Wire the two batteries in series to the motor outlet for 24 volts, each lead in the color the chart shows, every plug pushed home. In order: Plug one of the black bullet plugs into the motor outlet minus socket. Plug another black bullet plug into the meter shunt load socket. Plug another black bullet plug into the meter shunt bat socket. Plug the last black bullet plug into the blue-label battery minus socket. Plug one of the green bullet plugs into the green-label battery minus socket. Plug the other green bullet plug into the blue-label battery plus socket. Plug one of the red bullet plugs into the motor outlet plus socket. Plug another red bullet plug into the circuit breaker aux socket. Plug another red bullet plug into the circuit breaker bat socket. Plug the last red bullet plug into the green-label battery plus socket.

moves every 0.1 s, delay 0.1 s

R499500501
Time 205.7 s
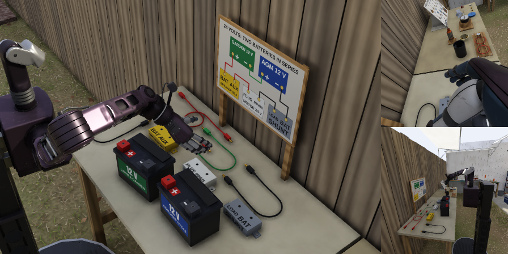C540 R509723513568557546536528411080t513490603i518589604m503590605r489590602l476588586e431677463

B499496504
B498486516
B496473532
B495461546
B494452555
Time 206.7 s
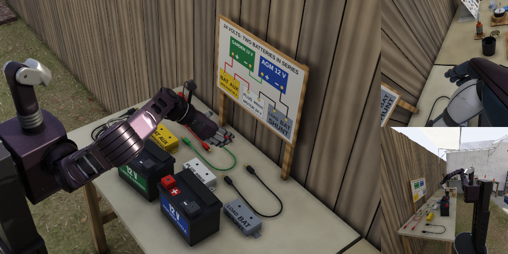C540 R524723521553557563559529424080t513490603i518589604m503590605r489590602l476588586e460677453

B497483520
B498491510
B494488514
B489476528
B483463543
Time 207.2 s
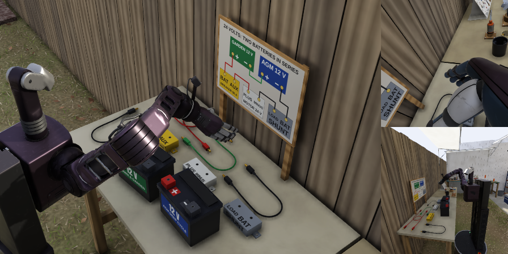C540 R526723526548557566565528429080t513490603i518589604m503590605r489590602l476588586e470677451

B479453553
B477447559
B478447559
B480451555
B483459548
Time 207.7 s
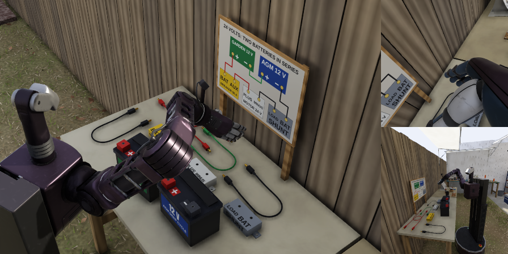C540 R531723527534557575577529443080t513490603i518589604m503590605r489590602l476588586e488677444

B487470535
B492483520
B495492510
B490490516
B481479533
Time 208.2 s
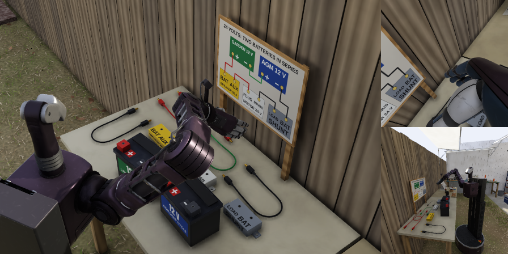C540 R531723530527557578582528451080t513490603i518589604m503590605r489590602l476588586e499677443

B471468550
B465460561
B462456567
B463456567
B466461560
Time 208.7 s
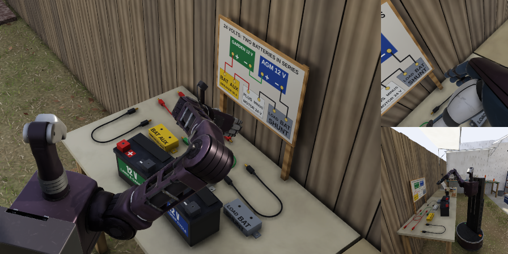C540 R526723530511557582590529468080t513490603i518589604m503590605r489590602l476588586e510677440

B473470547
B483481530
B493492512
hold
hold
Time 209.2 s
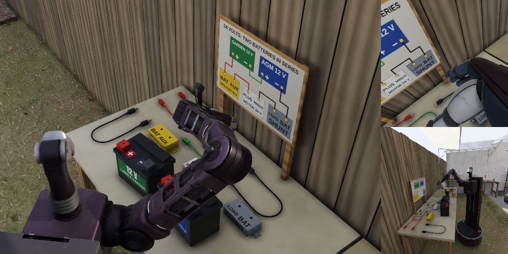C540 R523723531501557582594528479080t513490603i518589604m503590605r489590602l476588586e519677439

hold
hold
hold
hold
hold
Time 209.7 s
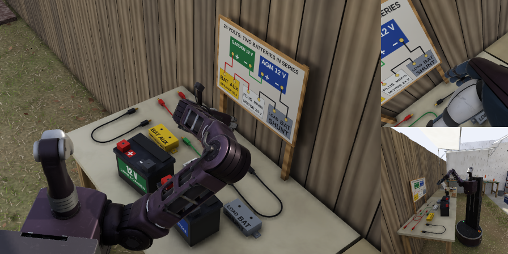C540 R523723531501557582594528479080t513490603i518589604m503590605r489590602l476588586e519677439

hold
Rr500498500
Ri501500500m501500500r500479500l501492504
Ri502500500r501453487l503466504
Rm502500500r502449465l506447487
Rr502466454l505455465
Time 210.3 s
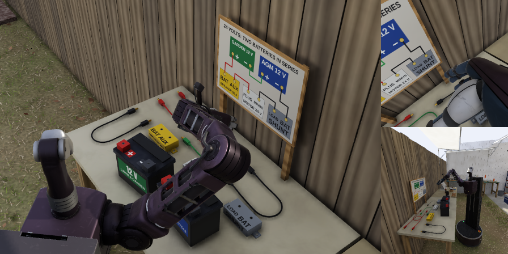C540 R523723531501557582594528479080t513490603i519589604m504590605r490568602l477577590e519677439

Rr501489468l503477462
Rr501499485l500496475
Rl500500493
Rr500499497l501500498
R499500499500500501500l501501498
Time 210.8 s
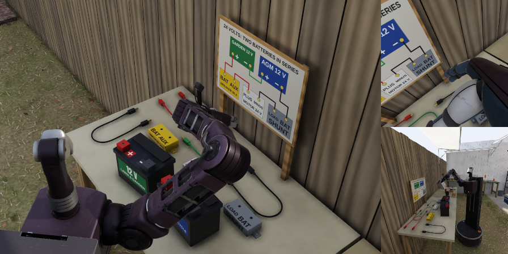C540 R523723531501557582594528479080t513489603i520589604m505590605r492534557l482532552e519677439

R500500498501501503500l501500498
R501500496502502507500l500500499e503502492
R502500493504504510500e503502488
R503500491506505514500e504504484
R503501489507506518500e506507481
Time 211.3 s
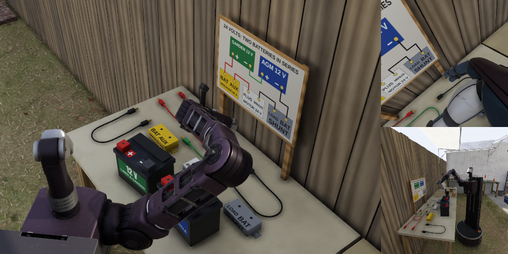C540 R523723530499554584589538477080t513489603i520589604m505590605r492533555l482532551e520678436

R503500489508506522500e507509478
R502499488510507526500e507512475
R500498488512508530500e508515473
R499496488515509533500e509518471
R497493490517510537500e510521471
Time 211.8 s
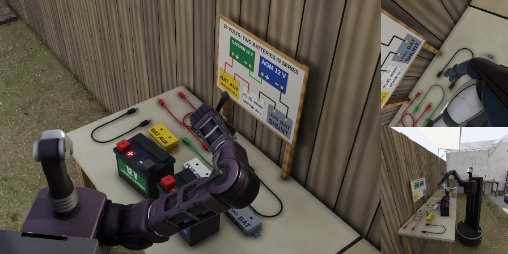C540 R524722524490536593563574478080t513489603i520589604m505590605r492533555l482532551e523682425

R496491491518510541500e511525471
R496487493520509544500e512529472
R497482495522509547500e513533474
R498478496523509550500e513536477
R500475497523509553500e513539481
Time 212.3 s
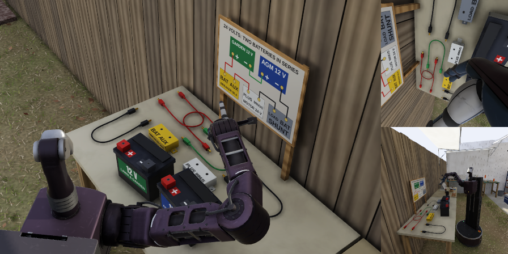C540 R523715521494496600495600504080t513489603i520589604m505590605r492533555l482532551e528694412

R504472498524508556500e513541485
R508470499524507558500e513543490
R513471499523506559500e513544495
R516473500520505560500e513543501
R519477502518504560500
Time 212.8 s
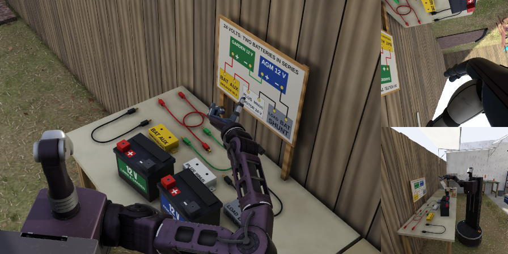C540 R529701519527467590422547541080t513489603i520589604m505590605r492533555l482532551e534713405

R520482505516502560500
R520489508514501560500
R518494512510499559500e511530521
R514500515506498557500e510524524
R509505519503497554500
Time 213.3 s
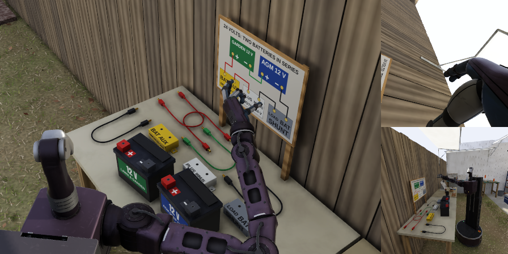C540 R540695522553490584423452543080t513489603i520589604m505590605r492533555l482532551e539730411

R503509521500497551500
R498511521497496547500
R493513520493497544500
R491514517491497540500
R488515515489498536500
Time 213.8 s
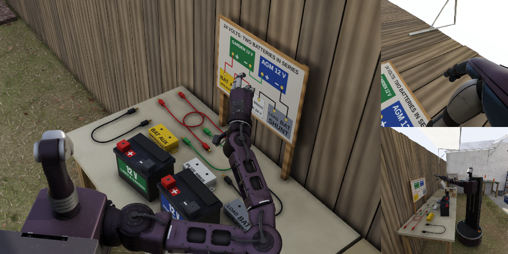C540 R540702531539534585480412544080t513489603i520589604m505590605r492533555l482532551e542733422

R487515511488499532500e503498518
R484515508487499529500e502498517
R483514505486499526500e502496515
R483513502486500522500e501495513
R484511499486500519500e500494512
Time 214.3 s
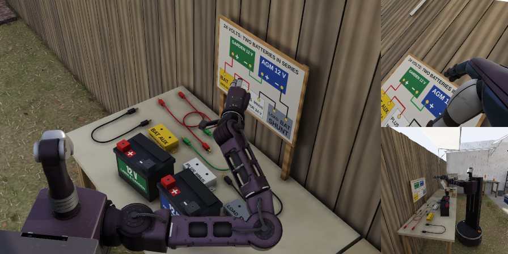C540 R533710535513564576522424561080t513489603i520589604m505590605r492533555l482532551e543731431

R484510496487501517500e500496510
R486508495488501515500e499496509
R488508494489501512500e499496507
R490507494489501509500e499496505
R491505494491501508500e499496504
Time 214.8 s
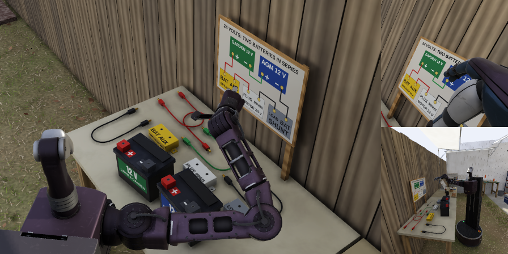C540 R526715533495579561540445574080t513489603i520589604m505590605r492533555l482532551e544729436

R492504494493501506500e499496502
R494503495495501504500e499497501
R496502497496501503500e499498500
Re499498499
Re499498498
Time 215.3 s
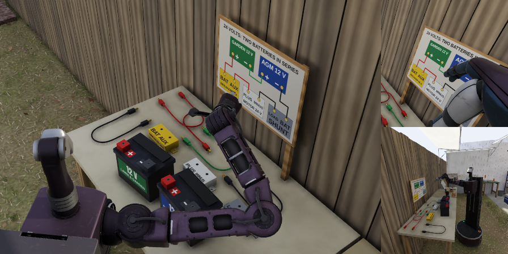C540 R523717530489584553546456578080t513489603i520589604m505590605r492533555l482532551e544727437

Re499498497
Re499499497
Re499498497
hold
hold
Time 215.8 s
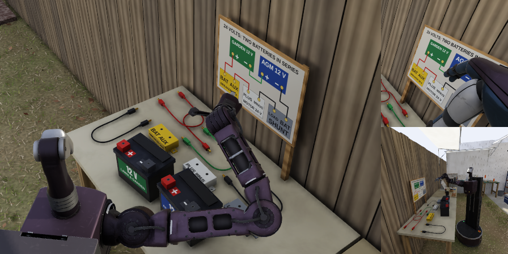C540 R524717530489584553546457578080t513489603i520589604m505590605r492533555l482532551e543726437

R503511503500501501500t500506501i500492501m500493500
R509524507499503502500t500512501i500485501m500488500
R517540512499505504500t500512501m500488500
R521549515499507505500t500512500i500489500m500488500
R523555516499508506500t500512500i500489500m500488500
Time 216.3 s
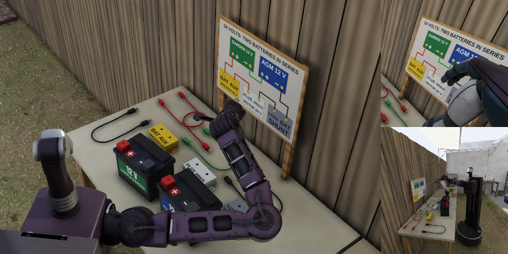C540 R528728534488584553551459576063t513501605i520575605m505578605r492533555l482532551e544728435

R523555516498508506500t500512500i500495500m500488500
R523556517498508505500t500506500i500495500m500495500
R523556517499508505500t500504500i500497500m500496500
R523556517499508505500t500503500i500496500l500500499
R523556517499508506500t501516497i500491499m500492498r500501498l500500498
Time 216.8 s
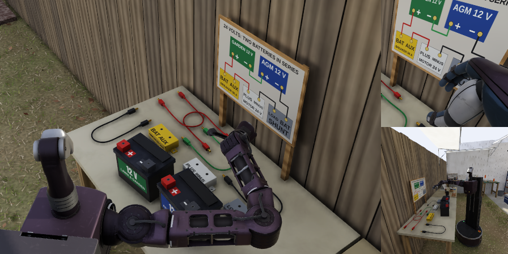C540 R540754541487584552564467569041t513513605i520566605m505566605r492533555l482532551e544732435

R523556517498508506500t500506499i500496499m500497499r500501500l500500499
R523555517498508506500t500498500i500501500m500501500r500500501e497498525
R523555517499508505500e497499530
R524555517499508505500e496502535
R524555517499508505500
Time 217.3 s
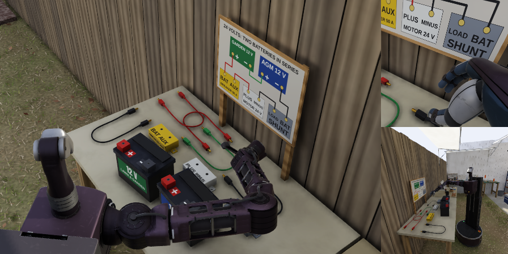C540 R551782549485584552575475561036t513516604i520564605m505564605r492534556l482532550e543732446

R523553517499508505500
R521550516499507505500
R519545514499507505500
R515537512499506504500
R511527509499505503500
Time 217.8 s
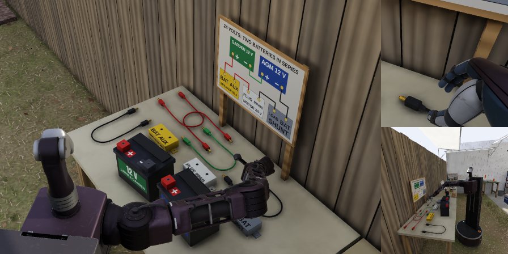C540 R562806557483584552583484553037t513514604i520564605m505565605r492534556l482532550e539739463

R506515505
hold
hold
hold
hold
R499499500
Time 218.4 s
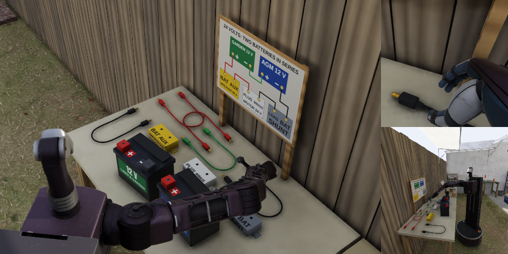C540 R565812559483584551585486551037t513514604i520564605m505565605r492534556l482532550e536744469

R498500501t500504500i500496500m500495500
R494504508500500502500t500509499m500496499r500500499
R490508515499499505500t500504500m500496500r500500499
R487512519498499507500t501512498i500494499m500495499
R488511520498499506500t500498501i500499500m500501501r500500501
R490510517499499504500i500501500m500500501r500500501
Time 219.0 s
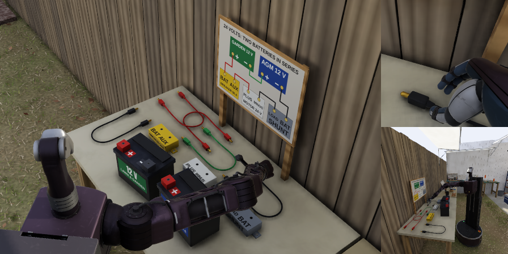C540 R562815563478584550585491552026t513521604i520559605m505560605r492534555l482532550e533745475

R492508513500499502500
R494507509
R496505506t500499500
R497502503500500500500
hold
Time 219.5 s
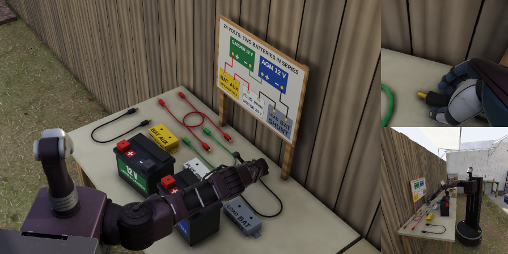C540 R558819570474583549585495553029t513519605i520560605m505560606r492534556l482532550e525748485

hold
hold
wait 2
R498499498
hold
hold
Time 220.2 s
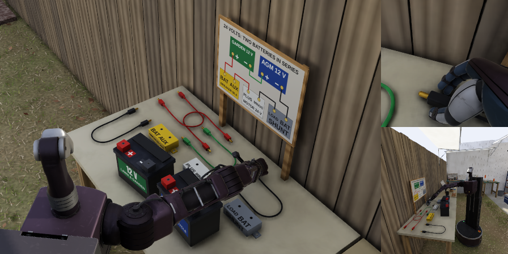C540 R558820570474583549585495553029t513518605i520560605m505560606r492534556l482532550e525748486

hold
Rt500506500i500495500m500494500
hold
Rt500506500m500494500
Rt500505500i500495500m500494500
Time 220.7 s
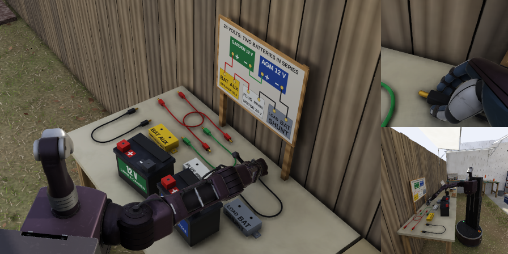C540 R558820570474583549585496553020t513523605i520556605m505555606r492534556l482532550e525748485

Rt500505500i500495500m500494500
Rt500505500i500495500m500494499
Rt500500499i500495500m500499499
R499499498t500510497i500497499m500495497r500500499
Rt501519493i499494497m499491495r500500497l501501498
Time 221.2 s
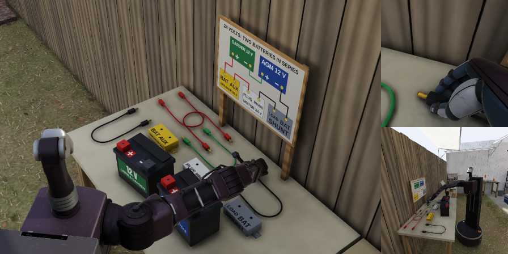C540 R558820570474583549585496553014t513524605i520551606m506551606r492534556l482532550e525748485

Rt503526490i498491496m499488495
Rt503524491
Rr500500498l500500498
Rt502522491i499490496m499488494r500500498
Rr500500498l500500498
hold
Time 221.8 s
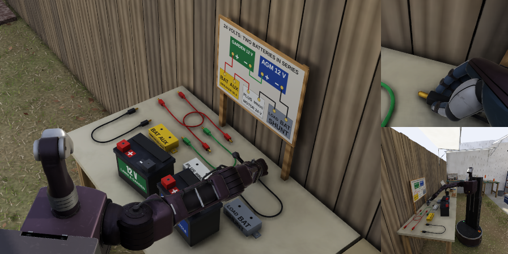C540 R558820570474583549585496553011t513527604i520552605m505551606r492534552l482533547e526748485

Rr500500498l500501498
hold
hold
R498496499r500501498l500501498
R498484499500499499500
R498471498501497497500
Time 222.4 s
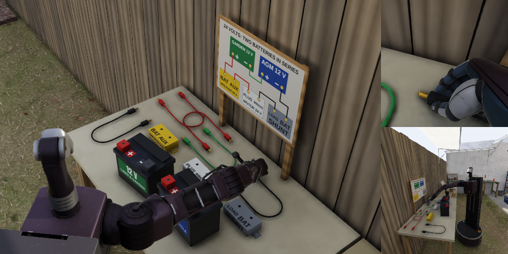C540 R558819570474583549585495553011t513527604i520552605m504551606r492534549l482535543e526748485

R498466496502494492500
R497469496504490487500r500501499
R498471496505487484500e516495476
R499472497505486483500e513497480
R498472496504486483500
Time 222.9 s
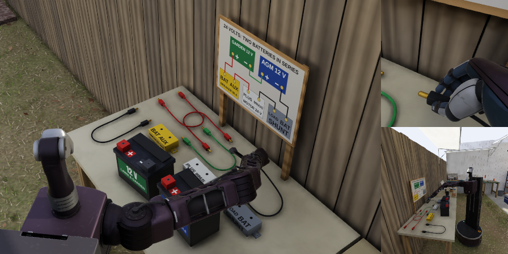C540 R558805568482585550574478563011t513527604i520552605m504551606r492535547l482535543e533741476

R498473495504486484500
R498472495504486484500
R498473495504485484500
R498472495504485484500
R499473494504485485500
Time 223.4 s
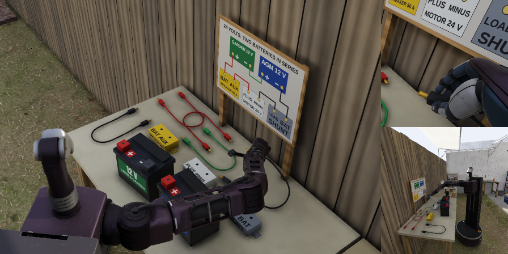C540 R558792567494585552549457576011t513527604i520552605m504551606r492535547l482535543e538739466

R499472494504485485500
R499472494503485485500
R499471494503485484500
R500470493502485484500
R500471493502486484500
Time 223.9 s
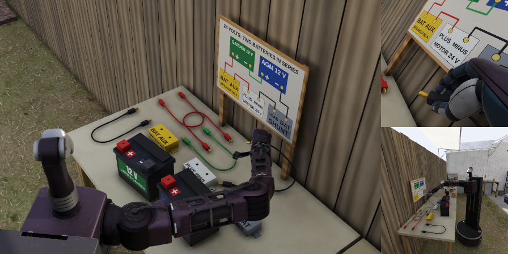C540 R558779564502583556516444581011t513527604i520552605m504551606r492535547l482535543e540736459

R500470493502486484500
R501470493501485484500
R501469492501485484500
R501469492501486484500
R502469492501487483500
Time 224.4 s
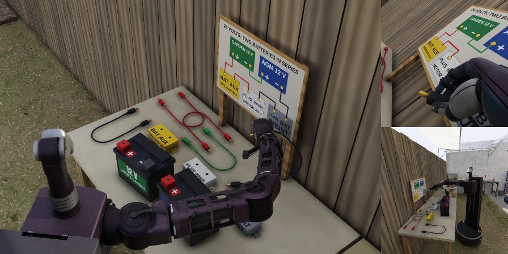C540 R559765561510580559481443580011t513527604i520552605m504551606r492535547l482535543e542731455

R502468492500487483500t501522491i498489496r499501500
R502468492500487483500
R501468491500487482500
R501467490500487482500
R500467488500488482500
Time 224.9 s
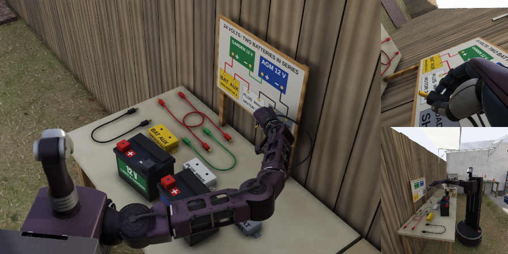C540 R561750557519575563449453572011t513527604i520552605m504551605r491536547l482535543e542727453

R499467487500489482500
R497468485500489481500
R495469483500490481500
R492471481501490480500
R490473479501490481500
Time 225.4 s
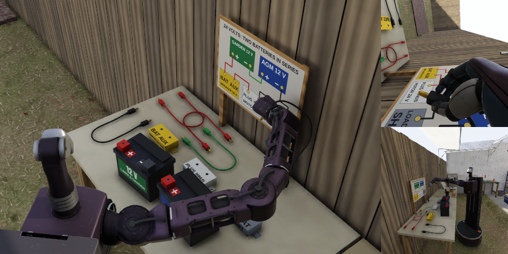C540 R561735551530568567425473560011t513527604i520552605m504551605r491536547l482535543e542723449

R488476479502491482500
R487480479502492484500
R487485481502493486500
R487488484502494488500
R489492488501495491500
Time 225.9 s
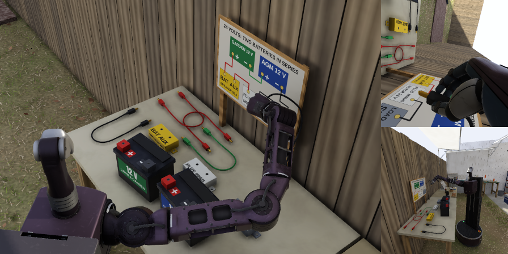C540 R556725541537556574413494549011t513527604i520552605m504551605r491536547l482535543e543724441

R491495491501496494500
R495497495500498496500
hold
R498499499
hold
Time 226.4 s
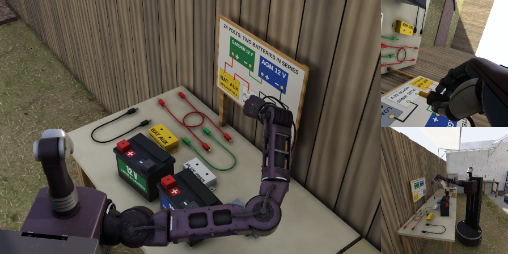C540 R554723538539553576411501545011t513527604i520552605m504551605r491536547l482535543e543726439

hold
Rt498518494i498492498m501490496
Rt498514495i498494498m501491496r500500499
hold
Rm500491496
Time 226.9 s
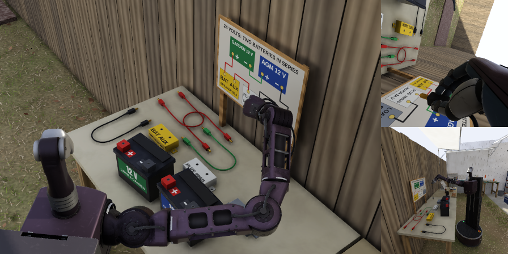C540 R553723538538553576411501545010t514528604i519550605m506551606r491536547l482535543e543726438

Rt497515494
hold
hold
hold
hold
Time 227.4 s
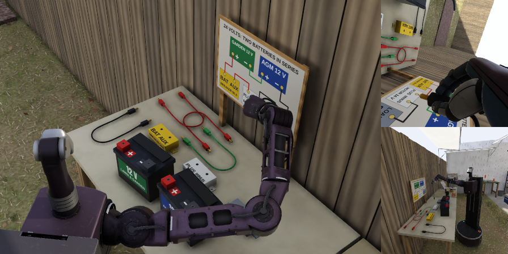C540 R553723538538553576411501545010t513528604i519550604m506551606r491536547l482535542e543726438

Ri499496499
hold
hold
hold
hold
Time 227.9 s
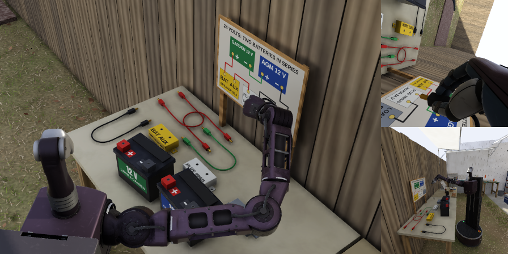C540 R553723538538553576411501545010t513528604i519550605m506551606r491536547l482535542e543726438

hold
hold
hold
hold
hold
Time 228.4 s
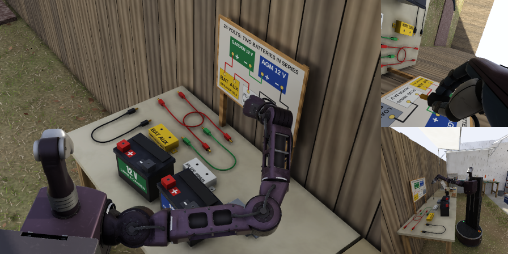C540 R553723538538553576411501545010t513528604i519550605m506551606r491536547l482535542e543726438

hold
hold
hold
hold
hold
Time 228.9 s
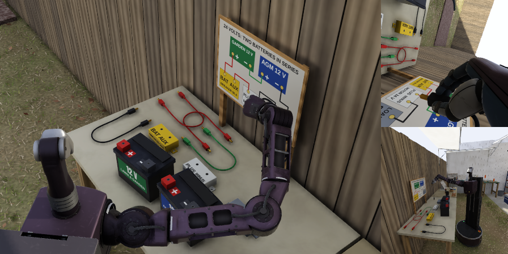C540 R553723538538553576411501545010t513528604i519550605m506551606r491536547l482535542e543726438

hold
hold
hold
hold
R503513489495494500500
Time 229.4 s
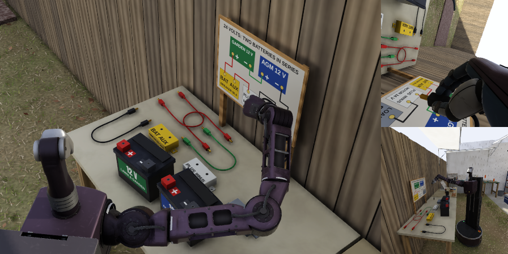C540 R553723538538553576411501545010t513528604i519550605m506551606r491536547l482535542e543726438

R507528479489489501500
R504543481487486501500
R496550492487487501500t499517494i500495498m499489495
R484553508490488501500t499519493i500494498m499488495
R476551519493490500500t498515495i500496499m499490496
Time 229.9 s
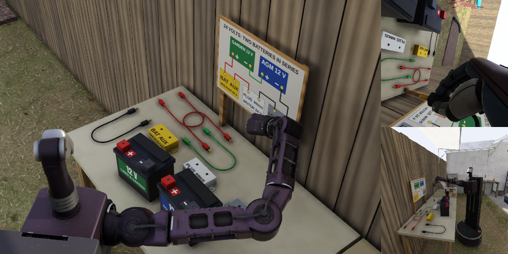C540 R554740532525565572404505528010t513528604i519549604m506551606r491536547l482535542e544728438

R470546525496491499500m499489495
R466542526498492499500t499517494i499495498m499488494
R460538525499491500500t500520492i498494497m499486493
R456535523501490500500t500521492
R454535521502488500500i499493498e496500525
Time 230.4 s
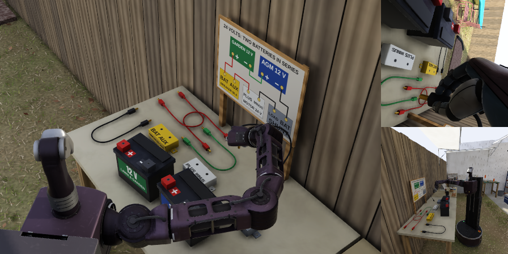C540 R538762544514569571401507513010t512528604i519549604m506552606r491536547l482535542e543728446

R455537519502488501500e495502526
R461541517502488501500e494507527
R467546516502489501500e492512531
R476548514502491500500e492516529
R483546511501494500500
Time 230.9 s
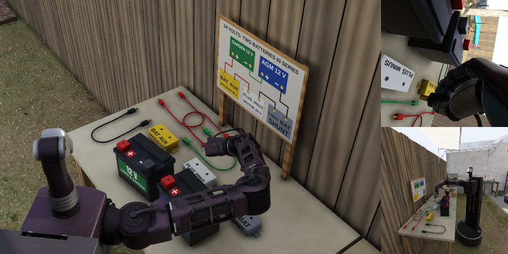C540 R520782553499567574400505494009t512528604i520549605m506552606r491536547l482535542e540730459

R490538506501496500500
R494530503
R497517501
Rt501521492
hold
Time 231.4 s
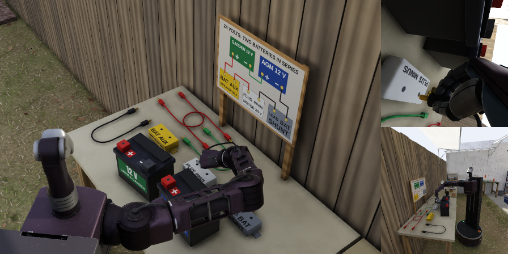C540 R516797556496566575401505489009t512528604i520549605m506552606r491536547l482535542e537738467

R499499499
hold
hold
hold
R512486488498505498500
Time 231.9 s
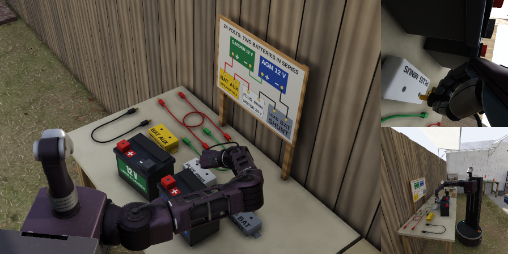C540 R516797556496566575401505489009t512528604i520549605m506552606r491536547l482535542e537738467

R524473477495510497500
R533463470494514496500t502520491m499485492
R533463470494514496500
R534463472495513495500
R534463473495512495500
